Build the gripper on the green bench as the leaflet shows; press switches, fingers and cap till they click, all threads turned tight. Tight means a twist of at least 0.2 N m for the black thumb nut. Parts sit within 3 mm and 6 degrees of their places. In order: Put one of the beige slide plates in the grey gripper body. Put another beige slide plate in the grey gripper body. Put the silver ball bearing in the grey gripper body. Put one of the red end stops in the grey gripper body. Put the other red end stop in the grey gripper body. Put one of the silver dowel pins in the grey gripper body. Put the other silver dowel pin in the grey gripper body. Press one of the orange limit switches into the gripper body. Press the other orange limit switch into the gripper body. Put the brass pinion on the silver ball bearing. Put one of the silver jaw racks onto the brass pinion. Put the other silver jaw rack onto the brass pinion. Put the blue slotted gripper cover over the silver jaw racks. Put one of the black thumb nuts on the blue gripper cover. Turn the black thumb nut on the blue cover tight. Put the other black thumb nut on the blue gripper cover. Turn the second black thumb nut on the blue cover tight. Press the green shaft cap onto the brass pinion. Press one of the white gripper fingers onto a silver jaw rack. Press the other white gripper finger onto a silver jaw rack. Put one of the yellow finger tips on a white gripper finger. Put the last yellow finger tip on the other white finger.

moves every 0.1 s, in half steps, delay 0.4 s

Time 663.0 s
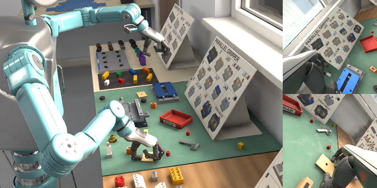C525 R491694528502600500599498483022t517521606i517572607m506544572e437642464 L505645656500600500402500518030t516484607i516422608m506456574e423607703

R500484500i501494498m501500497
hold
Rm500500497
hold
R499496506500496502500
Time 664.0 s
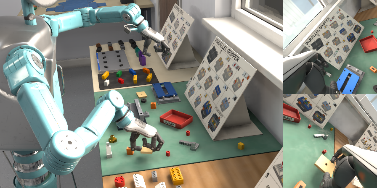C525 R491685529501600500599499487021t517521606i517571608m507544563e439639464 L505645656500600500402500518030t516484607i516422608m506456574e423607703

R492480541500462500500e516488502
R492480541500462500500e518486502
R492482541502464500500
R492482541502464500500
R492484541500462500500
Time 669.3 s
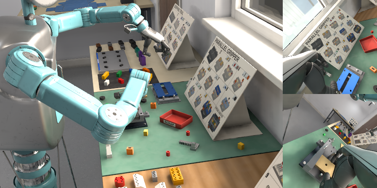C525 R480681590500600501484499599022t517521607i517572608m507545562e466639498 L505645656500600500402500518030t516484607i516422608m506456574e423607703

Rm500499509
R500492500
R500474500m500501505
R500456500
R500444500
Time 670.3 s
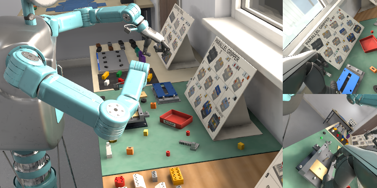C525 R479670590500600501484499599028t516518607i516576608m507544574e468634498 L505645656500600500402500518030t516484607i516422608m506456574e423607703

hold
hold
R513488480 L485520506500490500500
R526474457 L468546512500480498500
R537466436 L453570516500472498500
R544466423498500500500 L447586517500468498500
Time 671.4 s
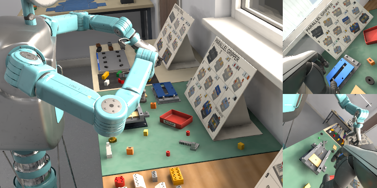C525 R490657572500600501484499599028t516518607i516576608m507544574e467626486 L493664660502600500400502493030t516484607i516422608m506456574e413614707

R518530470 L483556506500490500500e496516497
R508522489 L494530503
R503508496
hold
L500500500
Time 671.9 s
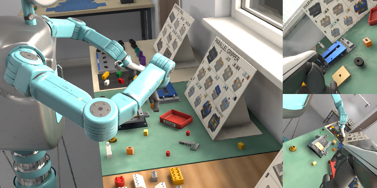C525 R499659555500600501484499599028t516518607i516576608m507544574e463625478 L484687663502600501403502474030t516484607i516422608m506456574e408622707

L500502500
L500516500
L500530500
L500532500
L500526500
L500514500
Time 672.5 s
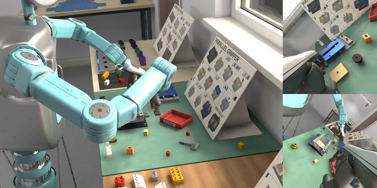C525 R500660555500600500484500599028t516518607i516576608m507544574e462625478 L484689663502600501404502474030t516484607i516422608m506456574e409623706

hold
hold
Lt500498500i500503500
Lt501495500i501505500
hold
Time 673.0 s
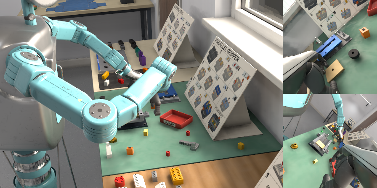C525 R500660555500600500484500599028t516518607i516576608m507544574e462625478 L485694663502600501404502474030t516484607i516422608m506456574e409625705

Lt501495500i501505500
Li500505500
Lt500501499i500501499
Lt500499499i500503499m500500498
Lt500496498i501504498m500500497
L500498500m500500497
L500484500t500494499i501506499m500500497
L500468500m500500497
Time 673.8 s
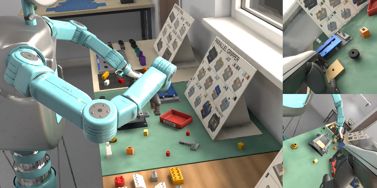C525 R500660555500600500484500599028t516518607i516576608m507544574e462625478 L484694663502600501404502474023t517480607i517428608m506456574e409625705

L500460500m500500497
L500460500m500500497
L500474500
Lm500500497
hold
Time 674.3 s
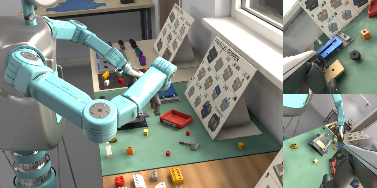C525 R500660555500600500484500599028t516518607i516576608m507544574e462625478 L484690663502600501404502474022t516479607i517429608m506456569e408623706

Lm501500497
L500498498
L499482490500508500500
L499464480500518500500m500499499
L496460469500526500500
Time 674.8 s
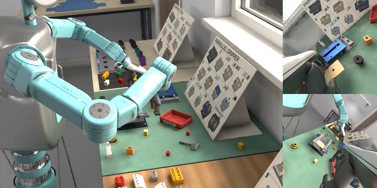C525 R500660555500600500484500599028t516518607i516576608m507544574e462625478 L484686663502600501404502474022t516479607i517429608m506456565e408622707

L495466463500534500500
L493472459500538500500
L494476457500538500500e506484501
L496482457500538500500e510484499
L496484455498538500500
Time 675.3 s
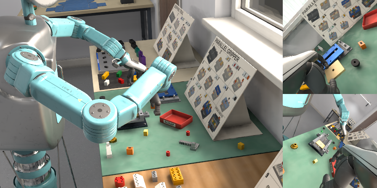C525 R500660555500600500484500599028t516518607i516576608m507544574e462625478 L484679658502600501401502488022t516479607i517429608m507455563e408619708

L494486457498538500500
L494486457500538500500
L496486457500538500500
L496490457500538502500
L496492457500538502500
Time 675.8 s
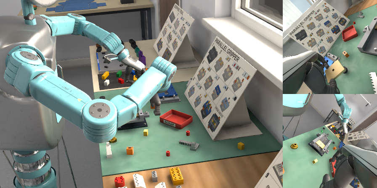C525 R500660555500600500484500599028t516518607i516576608m507544574e462625478 L482673646502600500403502524022t516479607i517429608m507455563e410616707

L494492457500538500500
L494492457500538500500
L494494457498538500500
L496496457498538500500
L496498457500538500500
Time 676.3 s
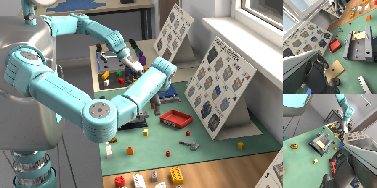C525 R500660555500600500484500599028t516518607i516576608m507544574e462625478 L481670635502600500417502556022t516479607i517429608m507455563e416615705

L496500457500538500500
L494502457500538500500
L494504457500538500500e537498477
L496506457500538502500
L495510459500536500500
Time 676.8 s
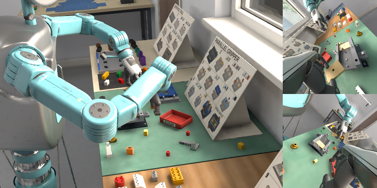C525 R500660555500600500484500599028t516518607i516576608m507544574e462625478 L479669623502600499442502582022t516479607i517429608m507455563e424615701

L495516461500532500500
L496524471500526500500
L497528479500518500500
L497520490
L500508498500502500500
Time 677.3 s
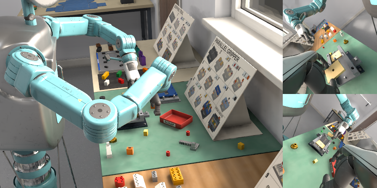C525 R500660555500600500484500599028t516518607i516576608m507544574e463625478 L478671612501600498473502596022t516479607i517429608m507455563e433617694

L500500500
hold
L500500500500500502500
L500508502498500518500
L498514502496500534500
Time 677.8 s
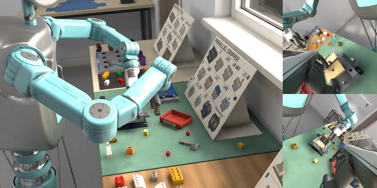C525 R500660555500600500484500599028t516518607i516576608m507544574e462625478 L477676608501600498484502599022t516479607i517429608m507455563e435619691

L498514500497500526500
L500510498
L502506500
L504504501
L504504501501500496500
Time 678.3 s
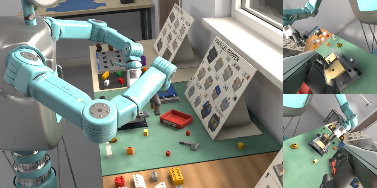C525 R500660555500600500484500599028t516518607i516576608m507544574e462625478 L477678608485599496484501599022t516479607i517429608m507455563e438622688

L502506500501500492500
L498506502502500482500
L498506500503500476500
L498508500503500480500
L498510500501500490500
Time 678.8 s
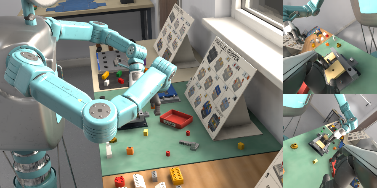C525 R500660555500600500484500599028t516518607i516576608m507544574e462625478 L477679608486599496484501599022t516479607i517429608m507455563e437622688

L498508500
hold
hold
hold
Lt501497499i500503499
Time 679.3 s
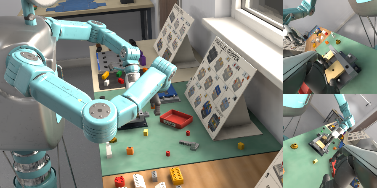C525 R500660555500600500484500599028t516518607i516576608m507544574e462625478 L477681608500600498484502599022t516479607i517429608m507455563e435623690

Lt501500500i500501500
Lt500501500i500499500
Lt499502500i500498500
Lt499503500i500498500
Lt498503500i500497500
Lt500502500i500497500m500500501
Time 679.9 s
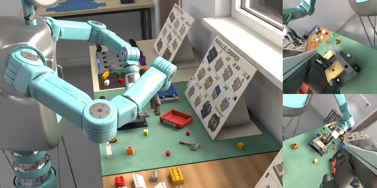C525 R500660555500600500484500599028t516518607i516576608m507544574e462625478 L477682608500600498484502599023t517480607i517428608m507455563e435623690

Lm500501505
L500490500m500502507
L500474500i499500499m500502508e503480504
L502456500m500500506
L500442500t500499500
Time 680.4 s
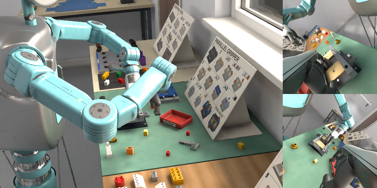C525 R500660555500600500484500599028t516518607i516576608m507544574e462625478 L477682608500600498484502599028t516483607i517424608m507456564e435623690

L500440500m499499502
L500444500
L500460500m500500501
hold
L500496500
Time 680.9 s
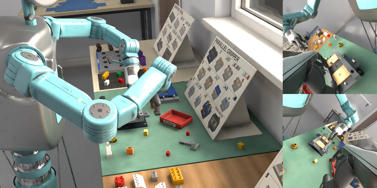C525 R500660555500600500484500599028t516518607i516576608m507544574e462625478 L477670608500600498484502599027t516483607i516424607m507457573e436616692

hold
hold
L518486518500492500500t501495499i501505500
L539472538500482500500
L557462556500474500500t500497499i500502500
L568460567500468500500i500501500m500500499e488472515
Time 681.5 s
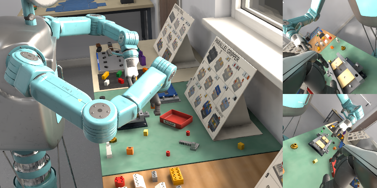C525 R500660555500600500484500599028t516518607i516576608m507544574e462625478 L477664608500600498484502599027t516482607i516424607m506457574e436614692

L575462574500466498500t500502500i500501500m500500501
L577470577502464498500i500501500m499500500
L575486574502464500500t500499500i500504500m500500499
L570500568500468500500t500499500i500501500m499500500
L548516549500478498500t500497500i500502500m500500499
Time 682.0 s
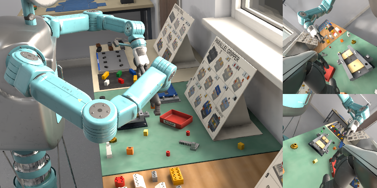C525 R500660555500600500484500599028t516518607i516576608m507544574e462625478 L492655623501600498461502592021t516478606i517428607m507457574e433609696

L527528528500488498500t501499500i500499500m500500501
L511524511502494500500
hold
hold
hold
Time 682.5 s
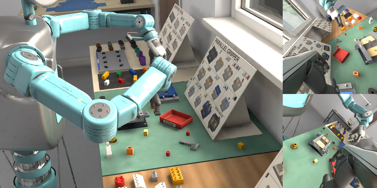C525 R500660555500600500484500599028t516518607i516576608m507544574e462625478 L507656638501600498440502580019t517477606i517430607m506457573e433609696

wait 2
R496500499 L498500500
R492500499 L494500499 B503500500
R488500498 L488500498 B505500500
R488502498 L486500498 B507500500
R482500498 L482500498 B509500500
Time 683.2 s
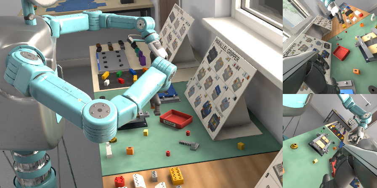C525 R499660555500600500484500599028t516518607i516576608m507544574e462625478 L508658638501600499439501580019t517477606i517430607m506457574e433610695

R478498495 L478500495e486492512 B511500500
R474500495 L474502495 B512500500
R472500496 L472500496 B513500500
R470500496 L470500496 B514500500
R470500496 L468500496498500500500 B515500500
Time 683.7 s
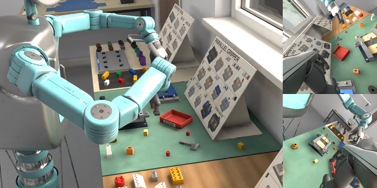C525 R499660555500600500484500599028t516518607i516576608m507544574e465625476 L508657638501600499439501580019t517477606i517430607m506457574e435609698

R469500494 L469500494 B516500500
R469500494 L469500494 B516500500
R469502494 L468500496 B515500500
R470500496 L470500496 B514500500
R472500496 L472500496 B513500500
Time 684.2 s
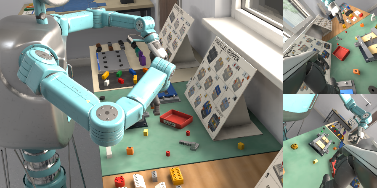C525 R499660555500600500484500599028t516518607i516576608m507544574e469625472 L507657639501600499439502579019t517477606i517430607m506457574e438609703

R474500497 L474500495 B512500500
R476500497 L476500497 B511500500
R478500495 L478500497 B510500500
R482500496e493490491 L482500496 B508500500
R488500498 L488500498 B506500500
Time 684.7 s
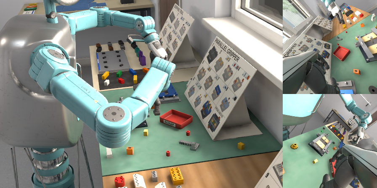C525 R499660555500600500484500599028t516518607i516576608m507544574e473625470 L508657638501600499439502579019t517477606i517430607m506457574e441608707

R492500499 L492500499 B504500500
L496500499
hold
hold
hold
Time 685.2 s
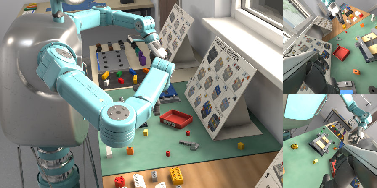C525 R499660555500600500484500599028t516518607i516576608m507544574e475623468 L508657639501600499439502579019t517477606i517430607m506457574e442608709

hold
L497500526500496500500
L493500556500490500500
L493500582500486500500
L498504594500482500500
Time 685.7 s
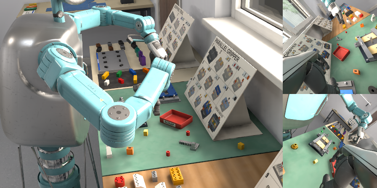C525 R499660555500600500484500599028t516518607i516576608m507544574e475623468 L507657638501600499439502580019t517477606i517430607m506457574e442608709

L509508602500478500500
L523512602500474500500
L542518592500468500500
L562524579502466500500
L579530559502466500500e546506486
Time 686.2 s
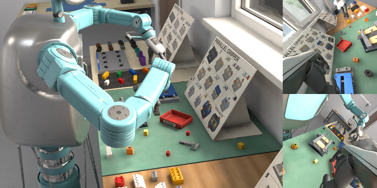C525 R499660555500600500484500599028t516518607i516576608m507544574e475623468 L507658660502600499429502570019t517477606i517430607m506457574e429607714

L591534542500466500500
L597538527502468500500
L596542519502470498500
L597546515502470498500
L593552514500472498500
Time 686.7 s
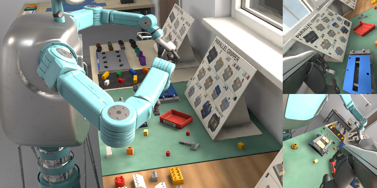C525 R499660555500600500484500599028t516518607i516576608m507544574e475623468 L524665679501600498411502546019t517477606i517430607m506457574e435609712

L583560513500476498500
L571564513502482498500
L547558510502488498500
L524548503502494498500
L508528499
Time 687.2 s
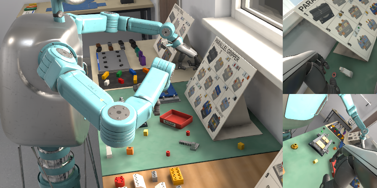C525 R499660555500600500484500599028t516518607i516576608m507544574e475623468 L548678684501600498402501522019t517477606i517430607m506457574e455617700

hold
L502500500
hold
hold
L500516498500498500500e504500497
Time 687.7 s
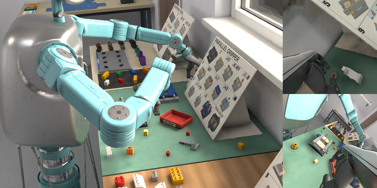C525 R499660555500600500484500599028t516518607i516576608m507544574e475623468 L555688685501600500401501516019t517477606i517430607m506457574e461622692

L502530498
L502532500
L500526500
L500514500
hold
hold
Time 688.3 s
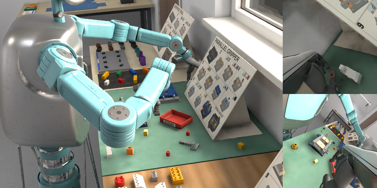C525 R499660555500600500484500599028t516518607i516576608m507544574e475623468 L555693685501600500401501515019t517477606i517430607m506457574e463624690

Lt499500501i500499501
Lt500498501i500502501
Lt500495500i500504500
Li500505500
Li500505500
Lt500498500i500505500
Li500505500
Lt500498500i500505500
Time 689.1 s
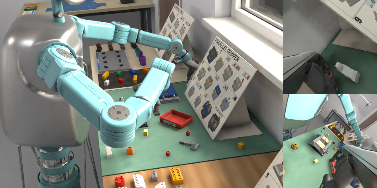C525 R499660555500600500484500599028t516518607i516576608m507544574e475623468 L555694685502600500401502515015t517475606i517432608m506457574e463625689

Lt500497500i500505500
Lt500500499i500501500
Lt500498499i500502499m500500498
Lt501496498i501504498m500500497
Li501503498m500500497
